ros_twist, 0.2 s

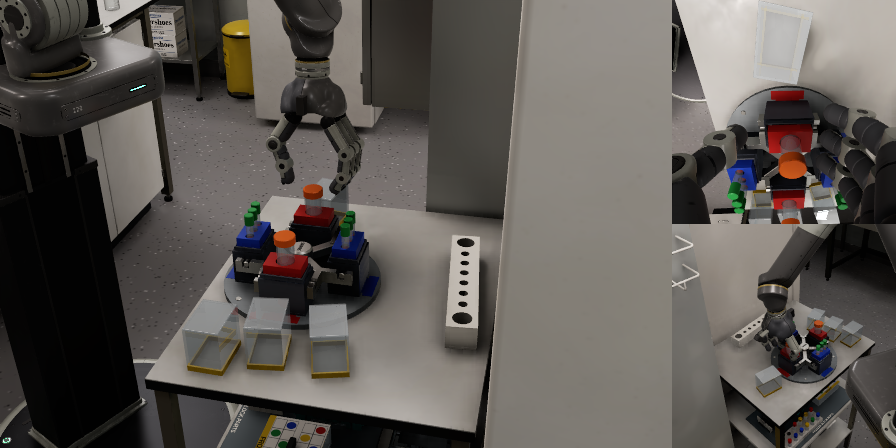R 449 236 984, 10 -14 -99, 92 38 4, 77, tips 0 -51 175, 30 49 178, 0 49 178, -30 49 178. Base. Camera 1343 -735 1637, -57 65 -50, 76 65 -2

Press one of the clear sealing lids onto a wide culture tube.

twist: {linear: {x: -0.113, y: 0.227, z: -0.090}, angular: {x: 0.46, y: 0.28, z: -0.41}}
gripper: {position: 0.078}
thumb: {thumb_x: 0.000, thumb_y: 0.000, thumb_z: 0.000}
index: {index_x: 0.000, index_y: 0.000, index_z: 0.000}
middle: {middle_x: 0.000, middle_y: 0.000, middle_z: 0.000}
ring: {ring_x: 0.000, ring_y: 0.000, ring_z: 0.000}
cmd_vel: {linear: {x: 0.000, y: 0.000}, angular: {z: 0.00}}
